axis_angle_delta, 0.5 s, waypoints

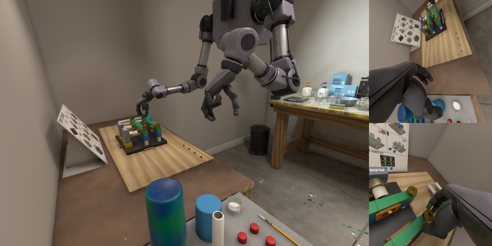R 482 -396 141, 1 1 -100, 44 -90 0, 32, tips 15 23 124, 23 71 126, 5 70 124, -12 42 57, -27 39 53. L 449 343 298, 4 37 -93, -52 80 30, 65, tips 15 -7 125, 24 -86 125, 5 -87 125, -11 -40 66, -27 -37 60. Base. Camera 845 755 466, -49 -81 -32, -85 53 -5

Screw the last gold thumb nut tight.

right position: 0.1 -0.1 0.1; rotation: -0.02 -0.01 1.00 61.1; gripper: 3.3; thumb: 0.0 0.0 0.1; index: 0.0 -0.1 0.0; middle: 0.0 0.0 0.0; ring: 0.0 -0.2 0.8; little: 0.0 -0.2 0.6
left position: 0.1 0.0 0.0; rotation: 0.91 0.19 0.37 0.5; gripper: 6.5; thumb: 0.0 0.0 0.0; index: 0.0 0.0 0.0; middle: 0.0 -0.1 0.0; ring: 0.0 0.0 -0.1; little: 0.0 0.0 0.0
base: 0.0 0.0 0.0
